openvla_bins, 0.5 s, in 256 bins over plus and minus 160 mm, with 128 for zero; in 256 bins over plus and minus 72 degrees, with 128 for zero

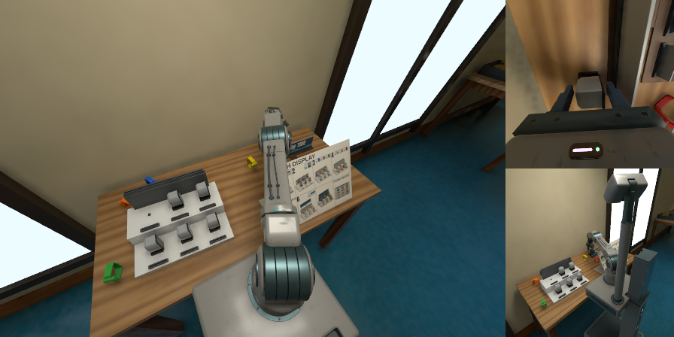R 99 -119 1097, -1 67 74, 47 66 -59, 63. Base. Camera 787, 0 -67 -74

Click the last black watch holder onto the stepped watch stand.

128 130 130 128 128 128 78 128 128 128
